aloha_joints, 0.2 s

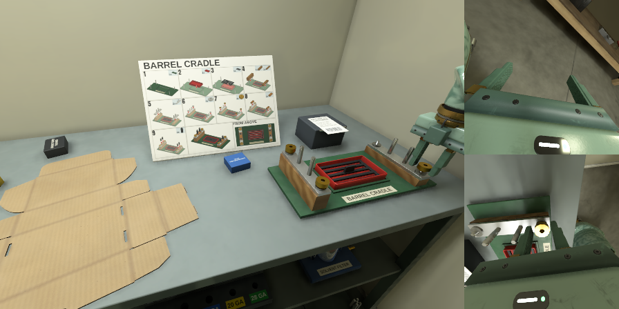R joints 121 74 -99 68 -129 119 35, 511 -592 916, 0 0 -100, -99 -15 0, 36. L joints 0 25 -47 33 78 -77 44, -113 357 383, -86 -8 -51, -27 91 31, 110. Torso joints 187. Base. Head -14 34. Camera 222 -22 1237, 80 -20 -56, -25 -97 0
[-0.008, 0.433, -0.815, 0.577, 1.360, -1.340, 0.764, 1.00, 2.112, 1.286, -1.731, 1.185, -2.245, 2.081, 0.614, 0.33, 0.187, 0.000, 0.000, 0.000, -0.248, 0.599]

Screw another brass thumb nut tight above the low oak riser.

[-0.008, 0.433, -0.815, 0.578, 1.360, -1.339, 0.764, 1.00, 2.139, 1.287, -1.766, 1.190, -2.231, 2.072, 0.117, 0.33, 0.187, 0.000, 0.000, 0.001, -0.248, 0.599]
